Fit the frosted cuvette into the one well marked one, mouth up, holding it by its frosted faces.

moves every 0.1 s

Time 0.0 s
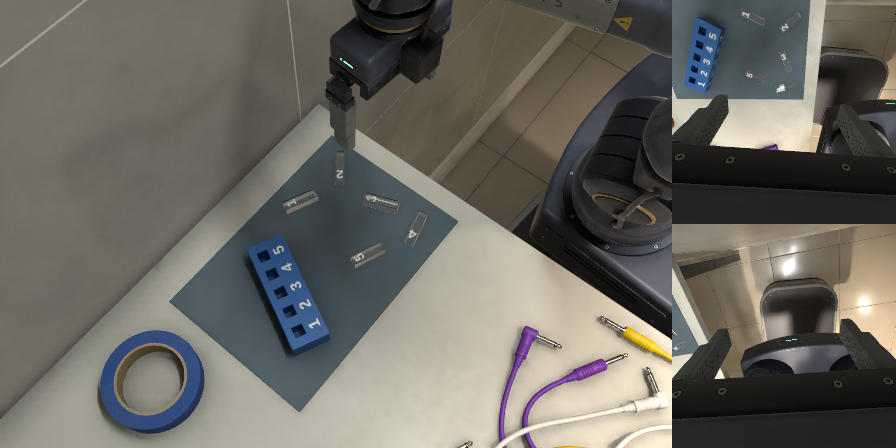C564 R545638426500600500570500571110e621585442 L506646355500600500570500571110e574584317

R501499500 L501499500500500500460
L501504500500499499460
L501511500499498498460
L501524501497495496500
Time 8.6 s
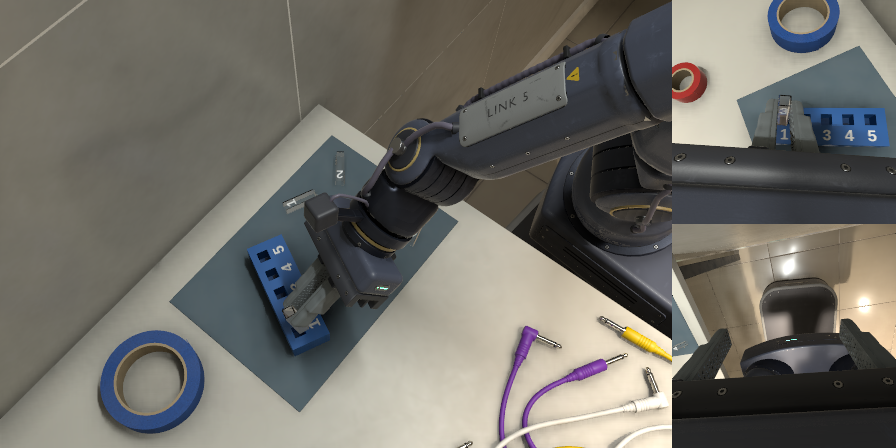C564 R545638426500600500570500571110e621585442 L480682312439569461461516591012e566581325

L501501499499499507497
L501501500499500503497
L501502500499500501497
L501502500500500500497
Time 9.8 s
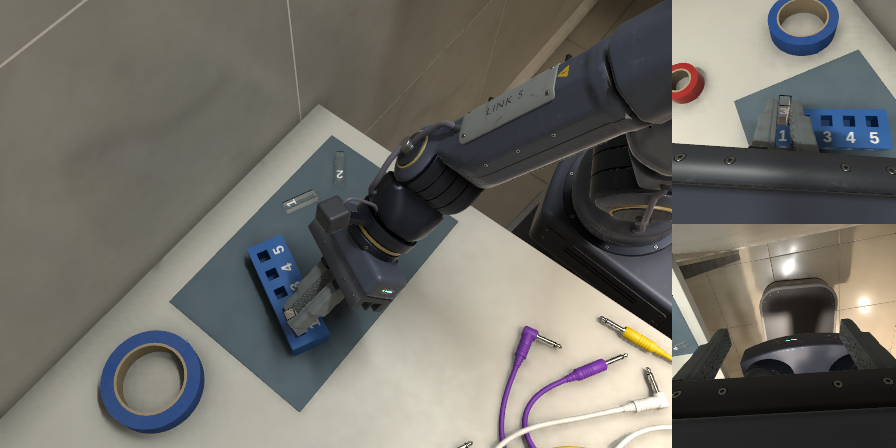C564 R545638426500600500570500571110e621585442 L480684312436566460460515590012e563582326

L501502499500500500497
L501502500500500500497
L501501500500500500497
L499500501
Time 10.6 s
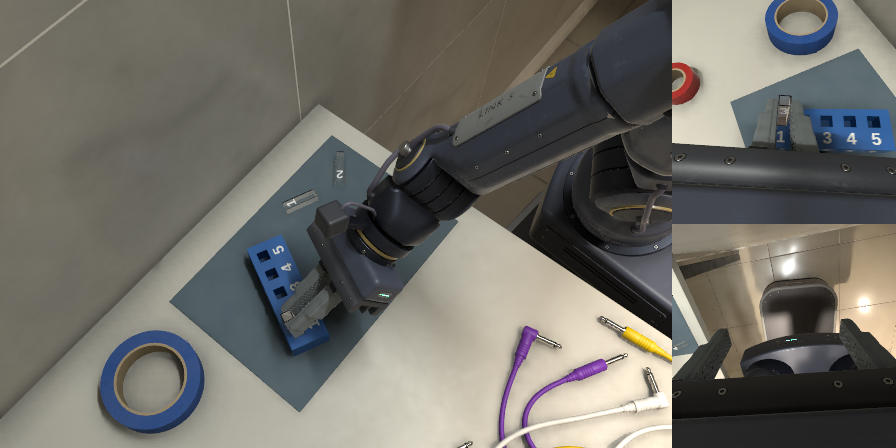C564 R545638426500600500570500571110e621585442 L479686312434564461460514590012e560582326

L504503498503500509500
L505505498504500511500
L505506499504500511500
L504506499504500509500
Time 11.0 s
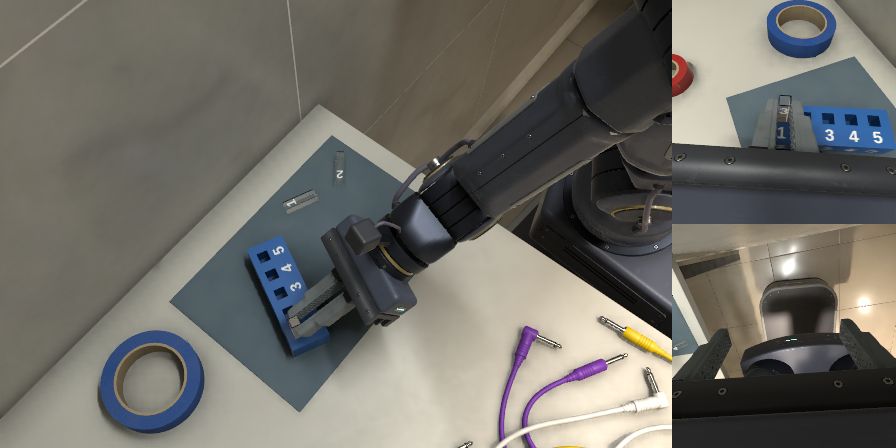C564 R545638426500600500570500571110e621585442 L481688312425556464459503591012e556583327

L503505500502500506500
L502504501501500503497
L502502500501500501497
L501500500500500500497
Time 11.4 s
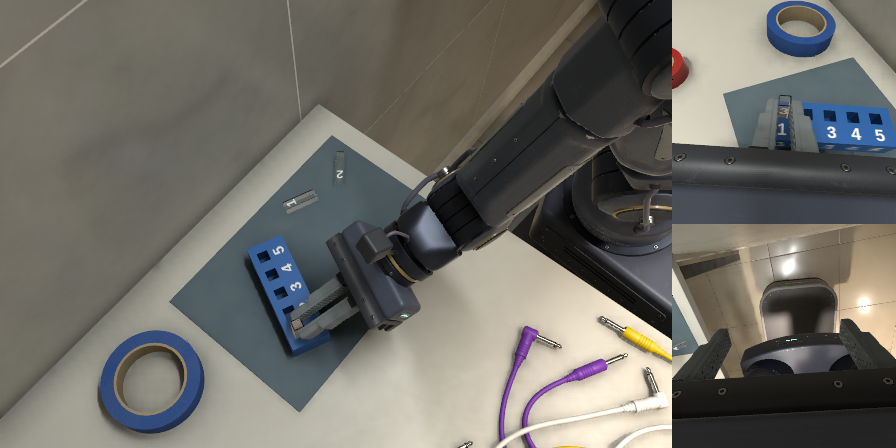C564 R545638426500600500570500571110e621585442 L481690312423553465459500591012e551584328

L501499500500500500497
L501499500500500500497
L501499500500500500497
hold
L501499500500500500497
L502499500500500500497
hold
L501499500500500500497
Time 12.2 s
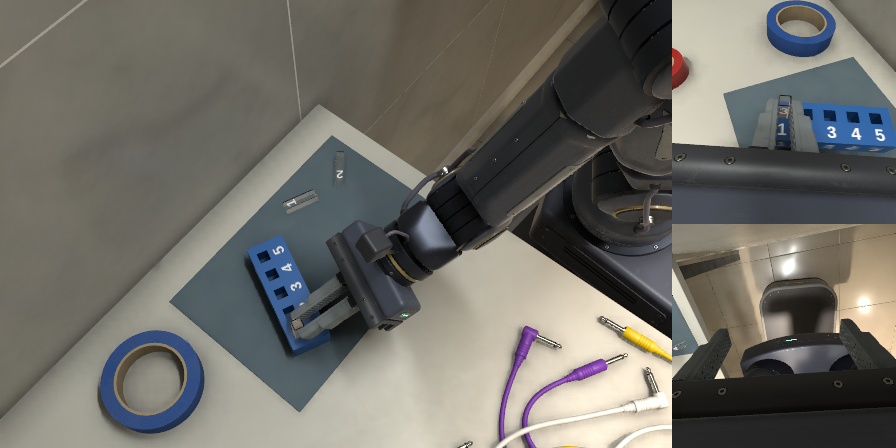C564 R545638426500600500570500571110e621585442 L481690312423554465459500591012e551584328

L501499500500500500512
hold
hold
hold
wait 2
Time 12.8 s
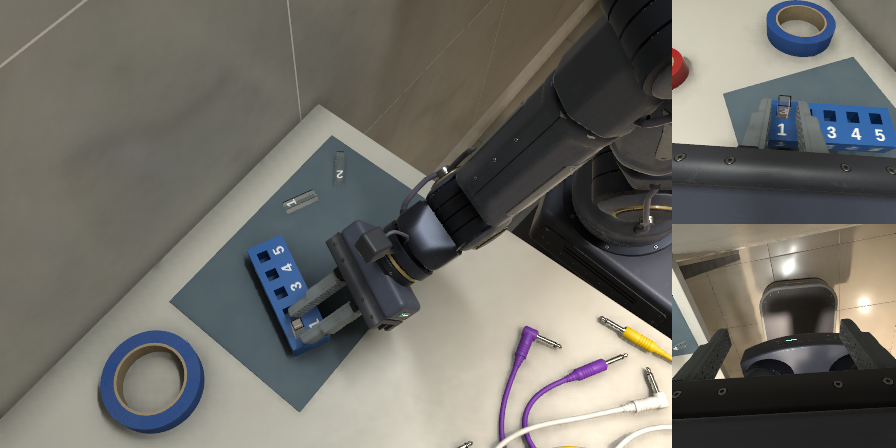C564 R545638426500600500570500571110e621585442 L481690312423554465459500591024e551584328

L501499500500500501511
L502494500
L503488500500500500525
L507476502
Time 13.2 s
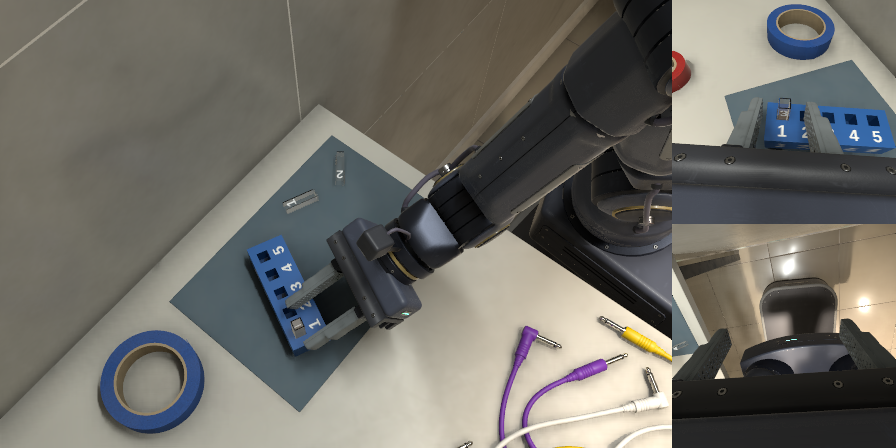C564 R545638426500600500570500571110e621585442 L482688312423553465458500591049e554583327

L512467505500500500536
L520460509
L524461510500500500536e575500499
L522470509
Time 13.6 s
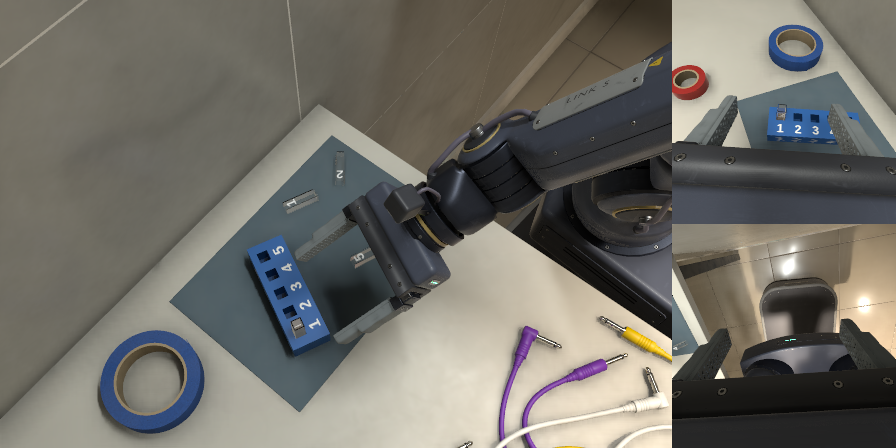C564 R545638426500600500570500571110e621585442 L489672315423553465458500591099e584581325

L515481507
L508491504
hold
hold
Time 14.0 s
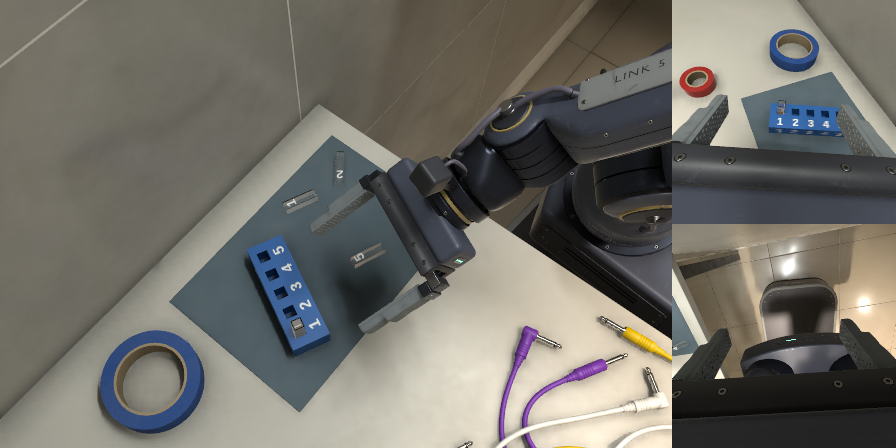C564 R545638426500600500570500571110e621585442 L493667317423553465458500591110e594582327

hold
hold
hold
hold
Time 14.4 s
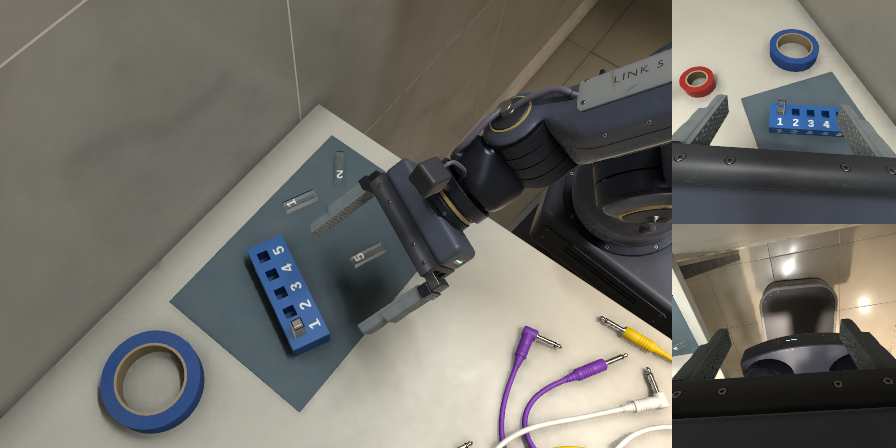C564 R545638426500600500570500571110e621585442 L493667317423553465458500591110e594582327

hold
hold
hold
hold
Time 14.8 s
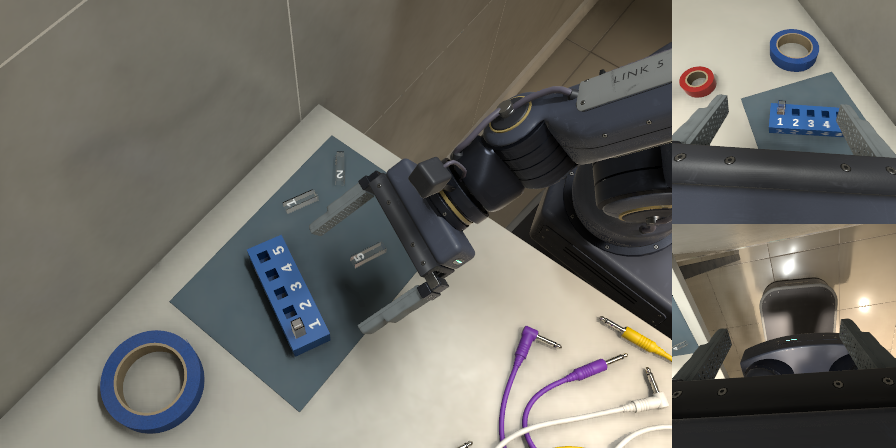C564 R545638426500600500570500571110e621585442 L493667317423553465458500591110e594582327

done
